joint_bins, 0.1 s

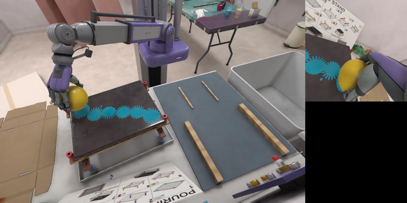R joints 54 109 163 15 -75 -23, 510 -535 224, 0 0 -100, 87 -50 0, 88, tips 15 -5 122, 21 99 120, 4 98 122, -13 97 119, -28 94 102. Torso joints 513. Base. Camera 966 -353 639, -62 19 -76, 32 95 -3

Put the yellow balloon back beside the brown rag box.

128 128 128 128 128 128 202 128 128 128 128 128 128 128 128 128 128 128 128 128 128 128 128 128 128 128
